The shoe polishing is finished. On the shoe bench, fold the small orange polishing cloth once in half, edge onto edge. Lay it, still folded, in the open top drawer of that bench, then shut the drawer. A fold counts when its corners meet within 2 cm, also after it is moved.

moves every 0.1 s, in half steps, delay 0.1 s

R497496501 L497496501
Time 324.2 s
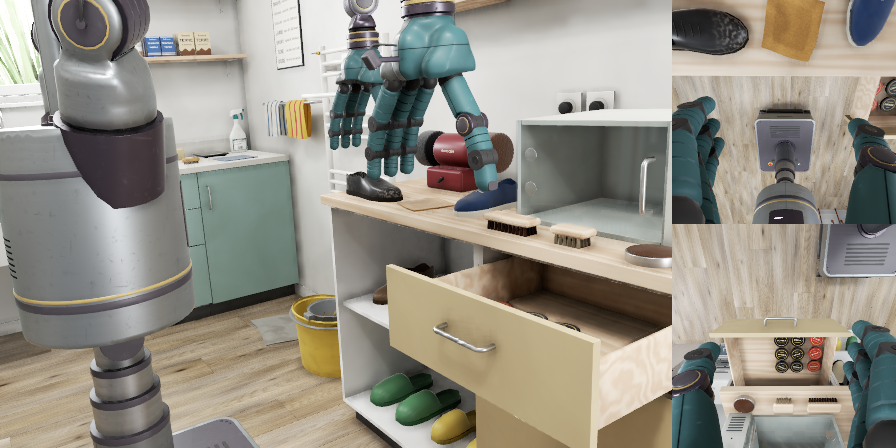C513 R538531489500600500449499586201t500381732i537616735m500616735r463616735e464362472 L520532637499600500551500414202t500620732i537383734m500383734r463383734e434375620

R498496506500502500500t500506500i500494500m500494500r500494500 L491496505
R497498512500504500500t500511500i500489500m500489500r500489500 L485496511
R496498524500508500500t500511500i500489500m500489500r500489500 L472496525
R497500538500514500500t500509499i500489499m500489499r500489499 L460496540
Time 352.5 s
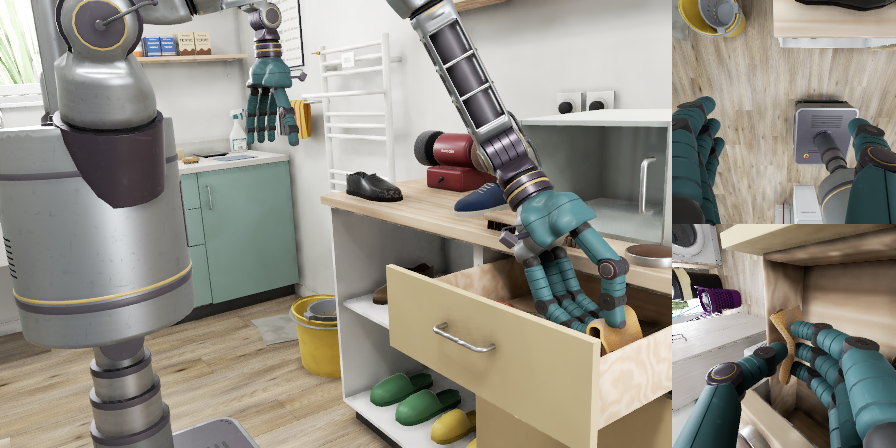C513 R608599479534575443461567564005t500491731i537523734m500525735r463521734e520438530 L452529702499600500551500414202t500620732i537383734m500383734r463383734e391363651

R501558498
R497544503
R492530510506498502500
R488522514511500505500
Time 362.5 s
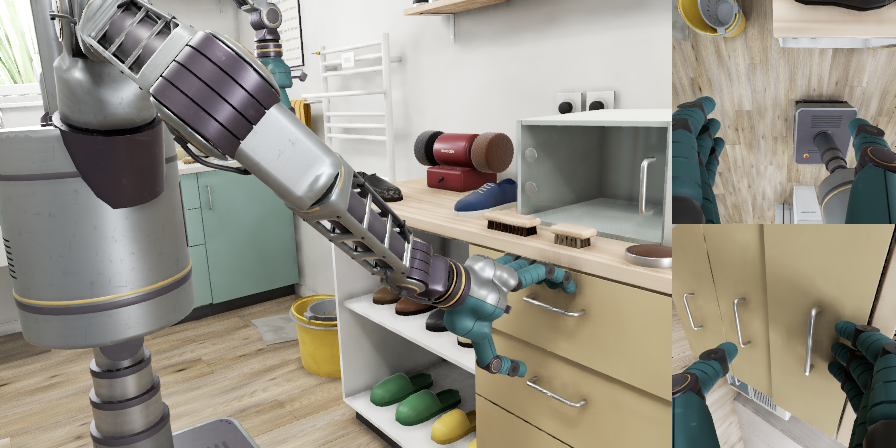C513 R589614515573552544545415527151t500410732i537590734m500589735r463589735e468497412 L452529702499600500551500414202t500620732i537383734m500383734r463383734e391363652

R512494512
R514494512i500502500
R514494512i500501500m500503500r500505500
R514494512
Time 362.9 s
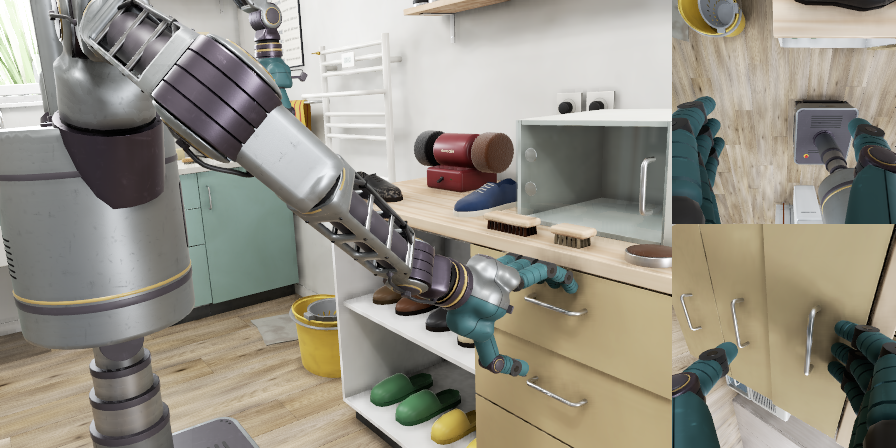C513 R590614516573552544544414527151t500410732i537589734m500589734r463589734e469498413 L452529702499600500551500414202t500620732i537383734m500383734r463383734e391363652

R514494512r500504500
R514494512i500501500m500503500
R512494512
R512494512i500501500m500503500
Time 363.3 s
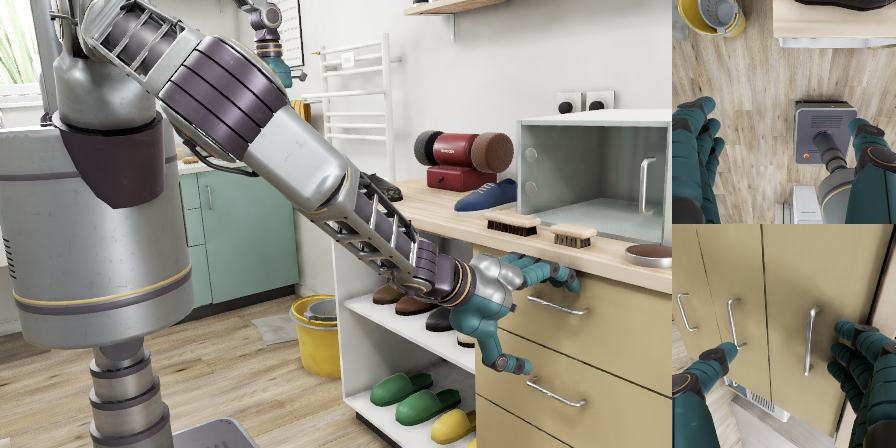C513 R592614517574551544544414527150t500410732i537588734m500588734r463588735e470498414 L452529702499600500551500414202t500620732i537383734m500383734r463383734e391363652

R497496501499500502500
hold
Ri500500501m500501500r500502499
Ri500499500m500498500r500498500
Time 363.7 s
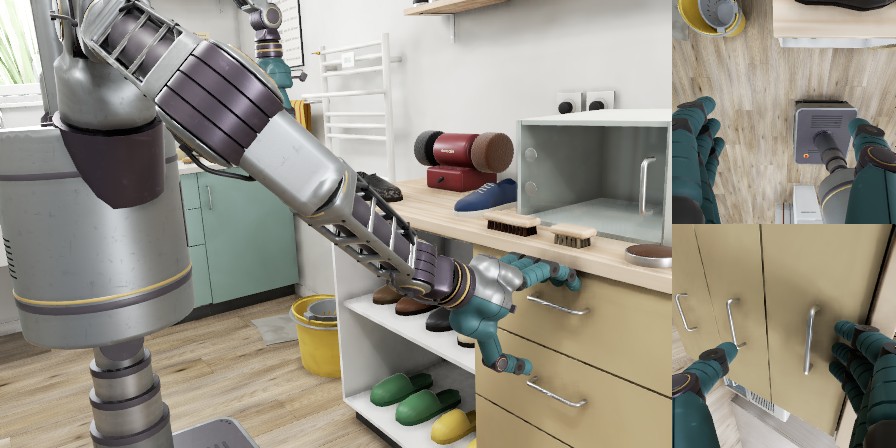C513 R591614517574551544544414526152t500410732i537589734m500590734r463591734e469499414 L452529702499600500551500414202t500620732i537383734m500383734r463383734e391363652

R500496504m500498500r500498500
R498496504497498503500i500499500m500498500r500497500
R493496501496498505500m500498500
R484496496m500499500
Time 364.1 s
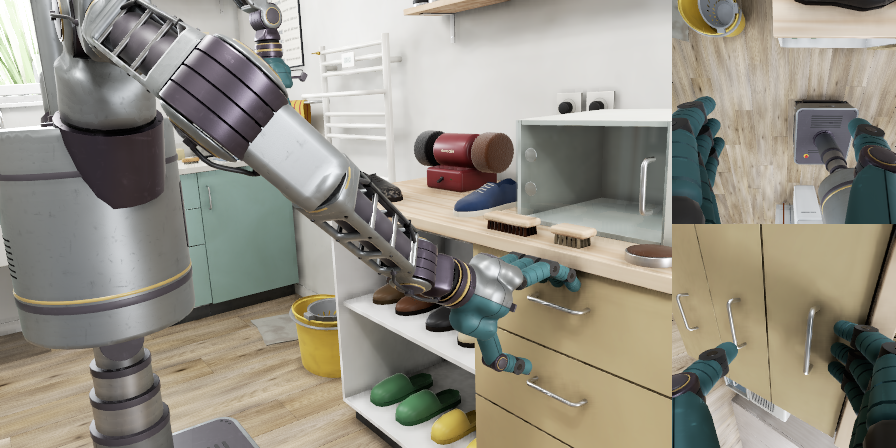C513 R591614517573552544544414527150t500410732i537588735m500588734r463589734e470498414 L452529702499600500551500414202t500620732i537383734m500383734r463383734e391363651

R471496486
R454496474
R441494465
R434494462
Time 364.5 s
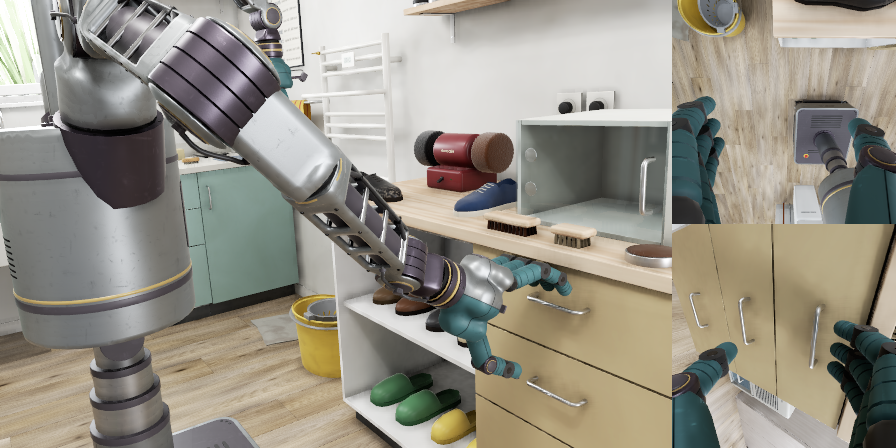C513 R584614513573554543546416528150t500410732i537588735m500588734r463588734e468494411 L452529702499600500551500414202t500620732i537383734m500383734r463383734e391363651

R437496463e430512464
R448496470e436514471
R465496481e456512482
R483496493e481508494
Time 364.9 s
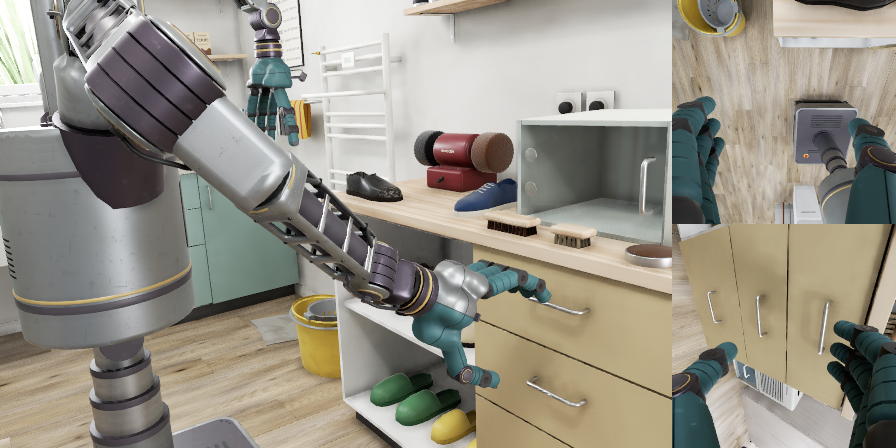C513 R572613505572554543546416528150t500410732i537588735m500588734r463588734e455493404 L452529702499600500551500414202t500620732i537383734m500383734r463383734e391363652

Re496506500 L497498501
hold
hold
hold
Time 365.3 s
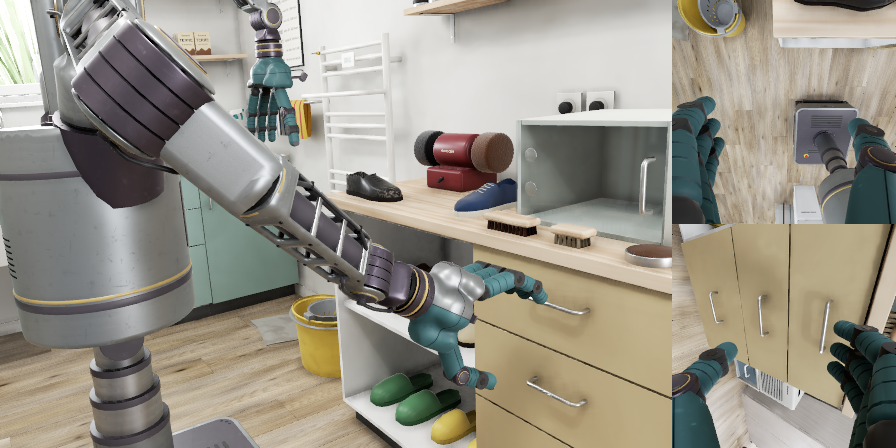C513 R571613504572553544546415528150t500410732i537588735m500588734r463588734e452494402 L452529702499600500551500414202t500620732i537383734m500383734r463383734e392363652

R497496501
L497498501
hold
hold
hold
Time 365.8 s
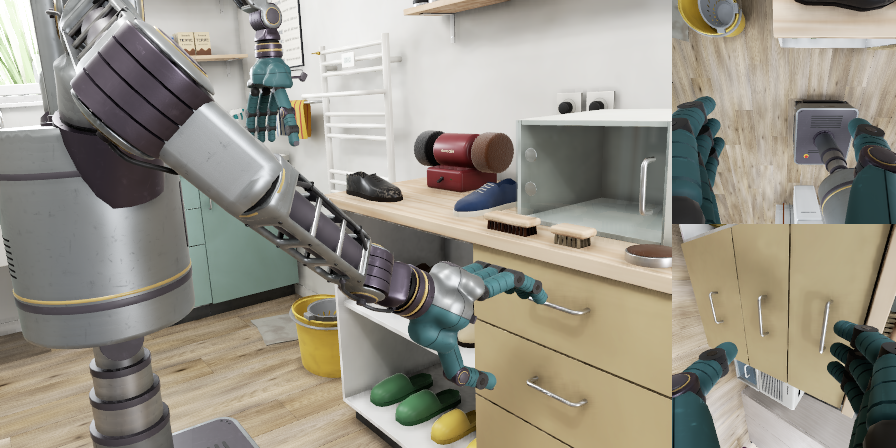C513 R571614505572553544546415528150t500410732i537588735m500588734r463588734e452494402 L452529702499600500551500414202t500620732i537383734m500383734r463383734e392363652

hold
hold
hold
hold
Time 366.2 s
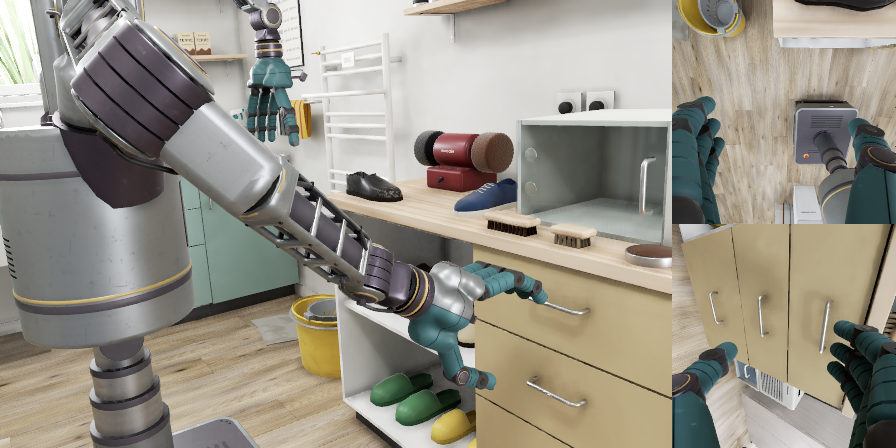C513 R571614505572553544546415528150t500410732i537588735m500588734r463588734e452494402 L452529702499600500551500414202t500620732i537383734m500383734r463383734e391363652

hold
hold
hold
hold
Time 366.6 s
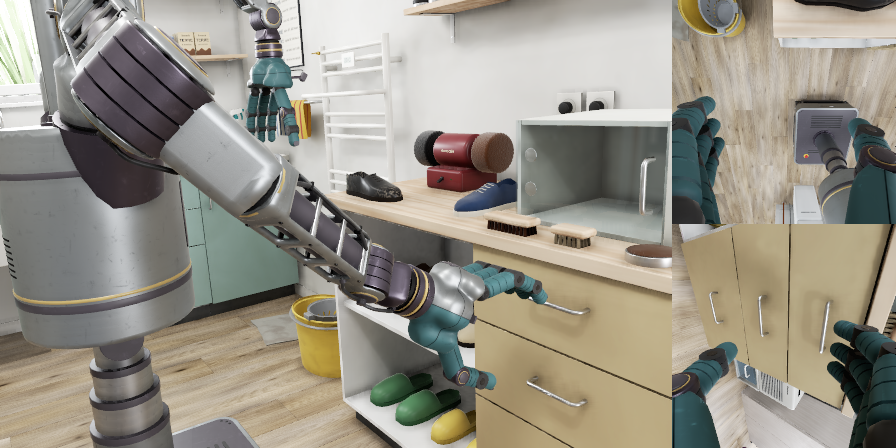C513 R571614505572553544546415528150t500410732i537588735m500588734r463588734e452494402 L452529702499600500551500414202t500620732i537383734m500383734r463383734e391363652

done
